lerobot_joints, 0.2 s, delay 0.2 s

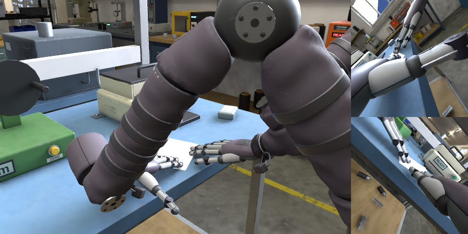R joints -44 40 8 111 79 -37 -77, 468 187 833, 25 1 -97, 87 44 23, 35, tips 62 118 83, 26 163 106, 3 175 111, -18 161 111, -41 136 96. L joints 10 20 -44 116 -124 -66 28, 478 407 835, 19 -15 -97, -46 86 -23, 114, tips 138 6 31, 26 -162 107, 3 -174 112, -18 -161 111, -41 -135 98. Torso joints 417. Camera -102 598 1300, 85 -38 -37, -41 -91 0
{"right_j1.pos": -44.5, "right_j2.pos": 40.1, "right_j3.pos": 7.6, "right_j4.pos": 110.6, "right_j5.pos": 79.1, "right_j6.pos": -36.6, "right_j7.pos": -77.0, "right_grip.pos": 31, "right_thumb_x.pos": 61.5, "right_thumb_y.pos": 118.4, "right_thumb_z.pos": 82.7, "right_index_x.pos": 26.0, "right_index_y.pos": 162.6, "right_index_z.pos": 105.9, "right_middle_x.pos": 3.5, "right_middle_y.pos": 174.9, "right_middle_z.pos": 111.0, "right_ring_x.pos": -18.0, "right_ring_y.pos": 161.2, "right_ring_z.pos": 110.9, "right_little_x.pos": -41.4, "right_little_y.pos": 136.3, "right_little_z.pos": 95.6, "left_j1.pos": 9.9, "left_j2.pos": 20.2, "left_j3.pos": -44.1, "left_j4.pos": 116.2, "left_j5.pos": -124.5, "left_j6.pos": -66.2, "left_j7.pos": 27.7, "left_grip.pos": 100, "left_thumb_x.pos": 138.1, "left_thumb_y.pos": 6.0, "left_thumb_z.pos": 31.2, "left_index_x.pos": 26.3, "left_index_y.pos": -161.9, "left_index_z.pos": 107.0, "left_middle_x.pos": 3.0, "left_middle_y.pos": -173.7, "left_middle_z.pos": 112.5, "left_ring_x.pos": -18.1, "left_ring_y.pos": -161.2, "left_ring_z.pos": 110.9, "left_little_x.pos": -41.3, "left_little_y.pos": -135.2, "left_little_z.pos": 97.8, "t1.pos": 416.7}

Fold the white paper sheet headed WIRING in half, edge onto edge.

{"right_j1.pos": -44.3, "right_j2.pos": 42.2, "right_j3.pos": 6.9, "right_j4.pos": 110.1, "right_j5.pos": 79.1, "right_j6.pos": -35.8, "right_j7.pos": -76.7, "right_grip.pos": 19, "right_thumb_x.pos": 61.6, "right_thumb_y.pos": 118.5, "right_thumb_z.pos": 82.8, "right_index_x.pos": 27.7, "right_index_y.pos": 156.7, "right_index_z.pos": 112.6, "right_middle_x.pos": 4.7, "right_middle_y.pos": 166.4, "right_middle_z.pos": 120.4, "right_ring_x.pos": -18.3, "right_ring_y.pos": 160.8, "right_ring_z.pos": 111.3, "right_little_x.pos": -41.5, "right_little_y.pos": 136.3, "right_little_z.pos": 96.5, "left_j1.pos": 10.7, "left_j2.pos": 22.5, "left_j3.pos": -43.5, "left_j4.pos": 116.6, "left_j5.pos": -123.1, "left_j6.pos": -64.5, "left_j7.pos": 25.5, "left_grip.pos": 100, "left_thumb_x.pos": 138.0, "left_thumb_y.pos": 6.2, "left_thumb_z.pos": 31.2, "left_index_x.pos": 26.9, "left_index_y.pos": -159.3, "left_index_z.pos": 110.2, "left_middle_x.pos": 3.8, "left_middle_y.pos": -170.8, "left_middle_z.pos": 116.0, "left_ring_x.pos": -18.3, "left_ring_y.pos": -160.8, "left_ring_z.pos": 111.3, "left_little_x.pos": -41.7, "left_little_y.pos": -136.1, "left_little_z.pos": 96.3, "t1.pos": 415.5}
